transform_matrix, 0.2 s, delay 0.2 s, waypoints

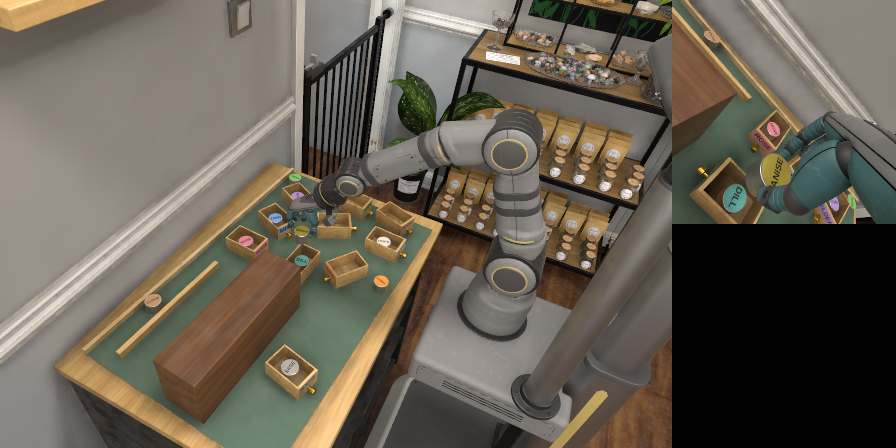R 512 39 161, 0 0 -100, 100 0 0, 20, tips 12 17 104, 13 61 105, 5 38 53. Base. Camera 119 760 939, 29 -68 -68, -89 -45 7
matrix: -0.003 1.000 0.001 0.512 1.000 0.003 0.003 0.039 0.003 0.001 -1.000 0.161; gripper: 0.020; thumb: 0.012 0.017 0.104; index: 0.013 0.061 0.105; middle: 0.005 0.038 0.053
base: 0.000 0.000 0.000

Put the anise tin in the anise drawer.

matrix: -0.019 1.000 0.001 0.517 1.000 0.019 0.001 -0.071 0.001 0.002 -1.000 0.116; gripper: 0.005; thumb: 0.014 0.034 0.100; index: 0.015 0.044 0.101; middle: 0.005 0.037 0.053
